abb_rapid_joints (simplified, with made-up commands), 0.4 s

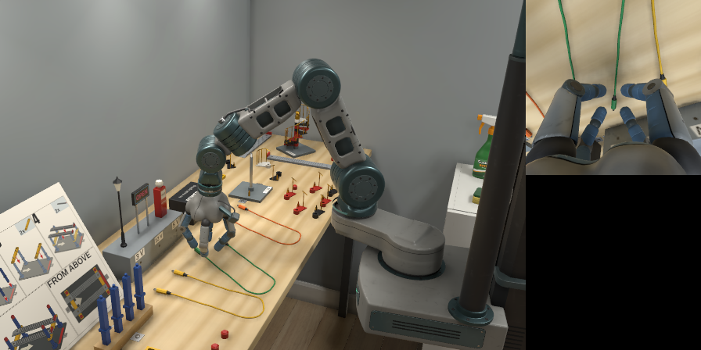R joints 25 -46 18 115 8 43 3, 568 24 44, 10 -7 -99, 97 21 9, 41, tips 0 -29 158, 30 0 158, 0 30 158, -30 0 158. Torso joints 522. Base. Camera 145 1154 780, 22 -89 -41, -97 -25 2
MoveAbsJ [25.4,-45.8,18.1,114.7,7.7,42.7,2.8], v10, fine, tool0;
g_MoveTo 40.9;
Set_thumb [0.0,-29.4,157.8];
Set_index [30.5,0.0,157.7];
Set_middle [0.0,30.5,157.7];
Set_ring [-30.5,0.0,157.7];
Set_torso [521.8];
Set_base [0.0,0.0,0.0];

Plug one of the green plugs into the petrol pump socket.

MoveAbsJ [25.4,-41.8,23.4,110.4,3.2,44.3,5.0], v60, fine, tool0;
g_MoveTo 29.3;
Set_thumb [0.0,-23.7,157.7];
Set_index [24.2,0.0,157.5];
Set_middle [0.0,24.2,157.5];
Set_ring [-24.2,0.0,157.5];
